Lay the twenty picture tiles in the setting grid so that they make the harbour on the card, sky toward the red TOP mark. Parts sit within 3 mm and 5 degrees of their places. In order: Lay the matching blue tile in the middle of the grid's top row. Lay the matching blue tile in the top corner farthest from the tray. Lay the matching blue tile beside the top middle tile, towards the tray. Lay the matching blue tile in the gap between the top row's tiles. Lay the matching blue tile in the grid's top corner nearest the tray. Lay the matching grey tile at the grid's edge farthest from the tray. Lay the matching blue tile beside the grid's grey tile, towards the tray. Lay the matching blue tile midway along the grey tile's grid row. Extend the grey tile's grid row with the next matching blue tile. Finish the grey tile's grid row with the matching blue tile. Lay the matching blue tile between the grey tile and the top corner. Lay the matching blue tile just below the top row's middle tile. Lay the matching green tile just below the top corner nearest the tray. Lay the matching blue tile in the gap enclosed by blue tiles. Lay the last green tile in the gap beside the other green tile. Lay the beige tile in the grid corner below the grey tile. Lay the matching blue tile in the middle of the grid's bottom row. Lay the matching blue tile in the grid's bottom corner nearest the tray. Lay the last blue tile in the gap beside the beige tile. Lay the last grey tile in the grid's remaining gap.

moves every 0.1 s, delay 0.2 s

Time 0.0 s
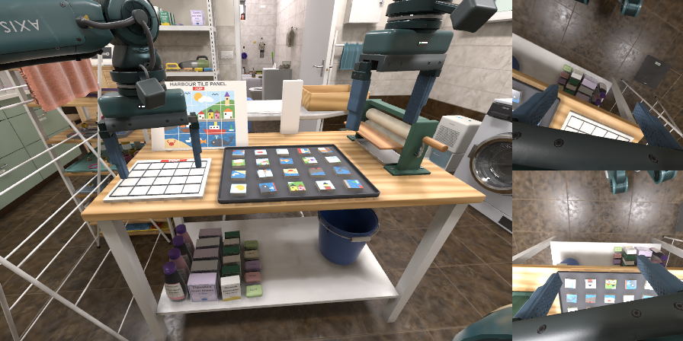C530 R554530335500600499405500468110e602494281 L459549330500600500405500468110e415505271 E482530

hold
L497500497
L493500492
L485499483
L476499473
L467500464
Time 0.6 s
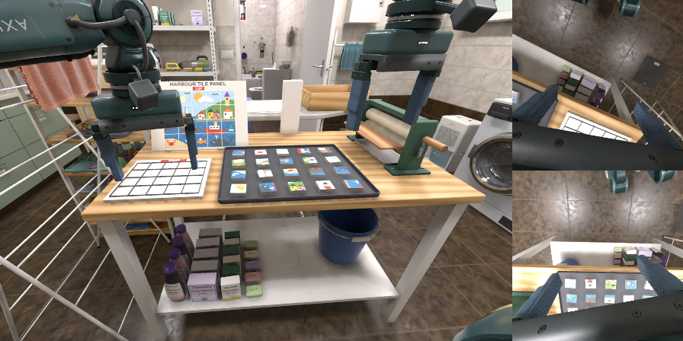C530 R554530335500600499405500468110e602494280 L456549327500600500405500468110e410505268 E482530

L461500457e457500462
L463500458e461502461
L470500465e470504467
L479500476
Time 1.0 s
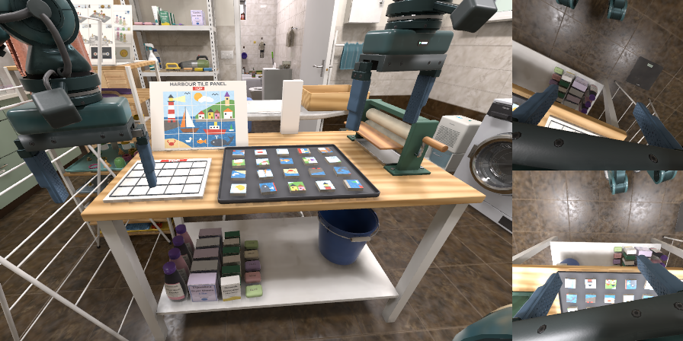C530 R554530335500600499405500468110e602494281 L441549310500600501405500468110e393505254 E482530

L487500486
L494500493
hold
L500500500
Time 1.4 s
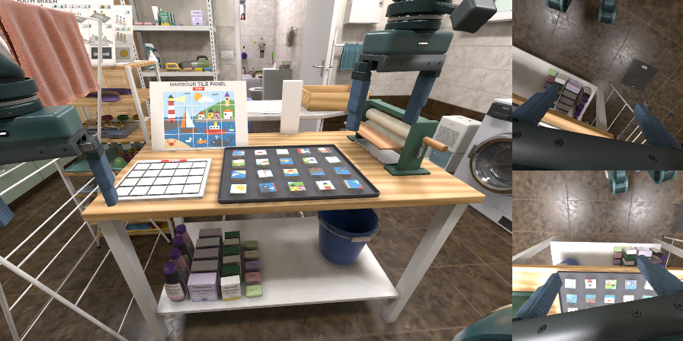C530 R554530335500600499405500468110e602494281 L435549303500600500405500468110e387507246 E482530

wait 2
B502499497
B508495489
B515490477
B523485465
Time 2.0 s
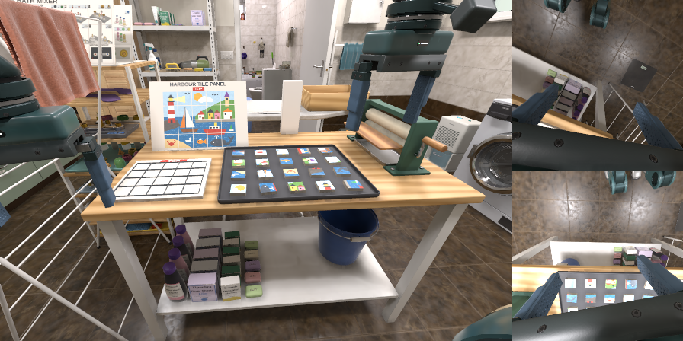C530 R554530335500600499405500468110e603494281 L435549303500600500405500468110e388507248 E482530

B530480455
B536476446
B540472437
B544469431
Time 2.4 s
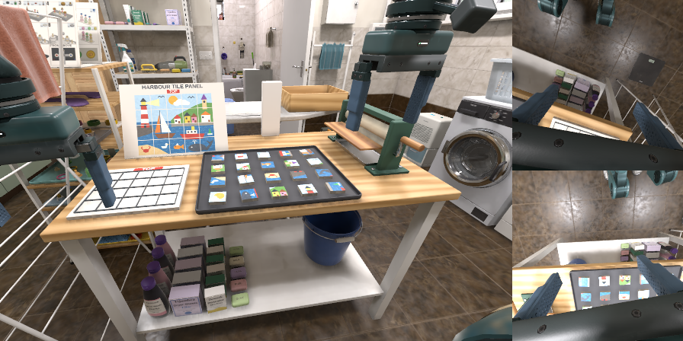C530 R554530335500600500405500468110e605494281 L435549303500600500405500468110e389507252 E482530

B547466426
B550465423
B551463420
B551463421
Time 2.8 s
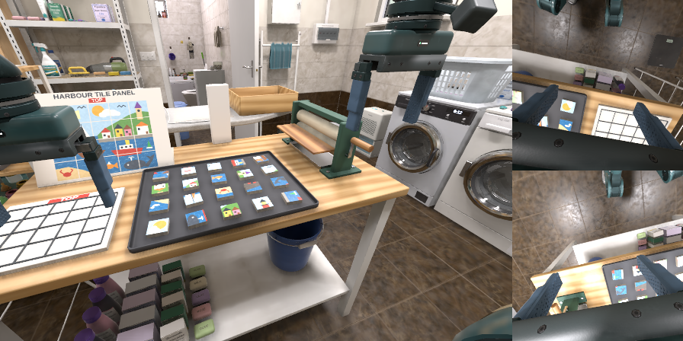C530 R554530335500600499405500468110e605495281 L435549303500600500405500468110e389507254 E482530

B550464422
B547467426
B544469431
B540472437
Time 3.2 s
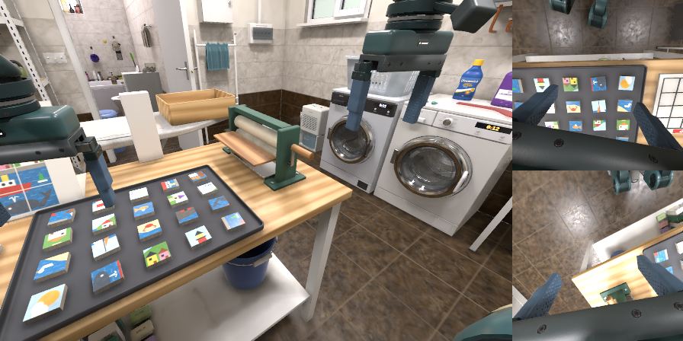C530 R554530335500600499405499468110e605494280 L435549303500600500405500468110e389507252 E482530

B535476446
B529480455
B523485465
B516490476
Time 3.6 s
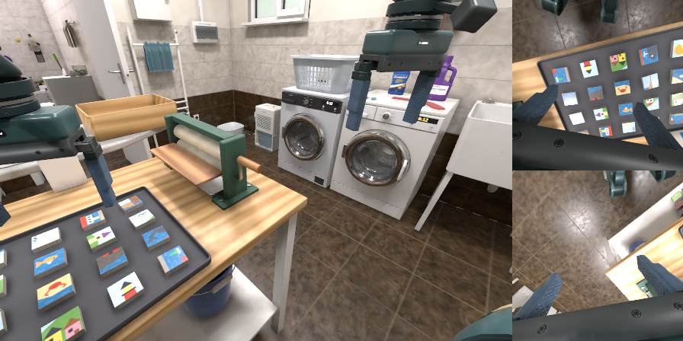C530 R554530335500600499405499468110e604494280 L435549303500600500405500468110e388507250 E482530

B508495488
hold
hold
hold
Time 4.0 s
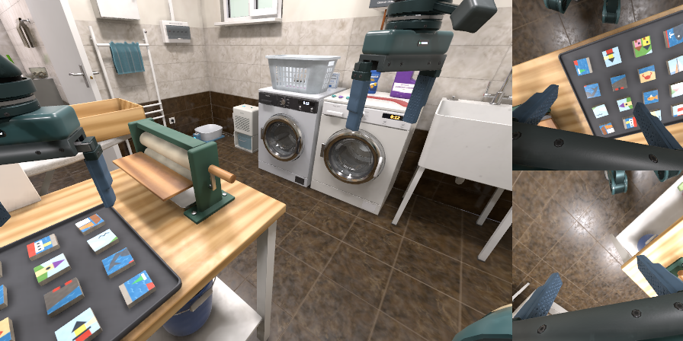C530 R554530335500600499405499468110e602494280 L435549303500600500405500468110e387507246 E482530

hold
hold
hold
E503500
E518501
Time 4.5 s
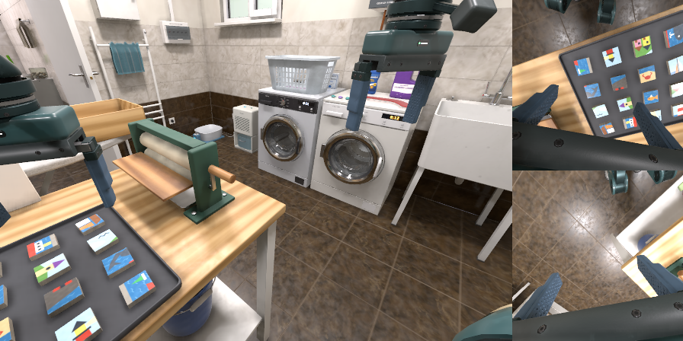C530 R554530335500600499405500468110e602494281 L435549303500600500405500468110e387507246 E482530

E545503
E579505
E611506
E634507
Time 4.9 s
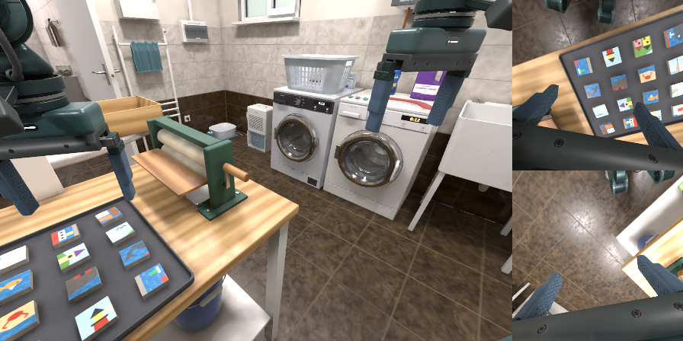C531 R570529325500600499401500483110e610494264 L448549312500600500402500483110e392507264 E490531

E647508
E647509
E636508
E613507
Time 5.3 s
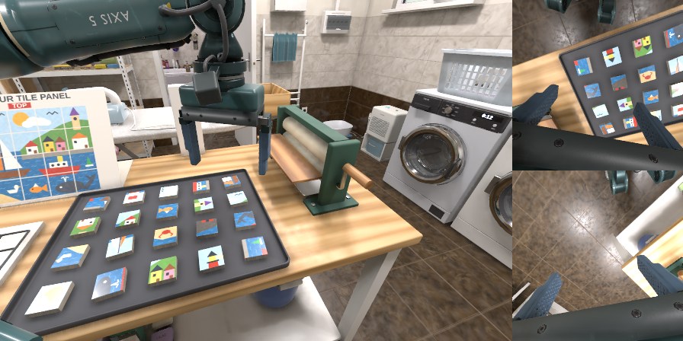C533 R615529270499600500409500541110e613493197 L505548327500600500409500540110e432506318 E524533

E579504
hold
hold
hold
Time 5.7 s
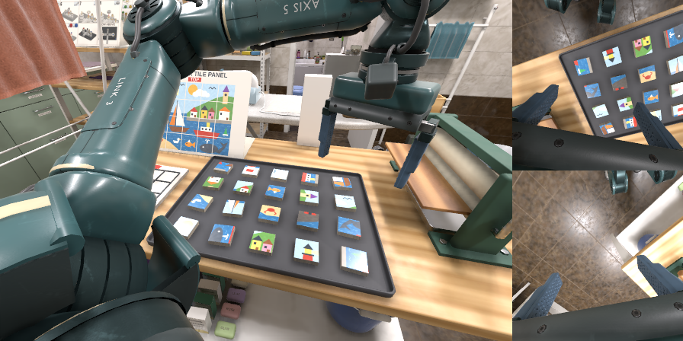C534 R623528221499600500432500574110e594493155 L545547317500600500432500573110e474505338 E547534

hold
hold
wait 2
L494501501500499500460
L487503503500498500460
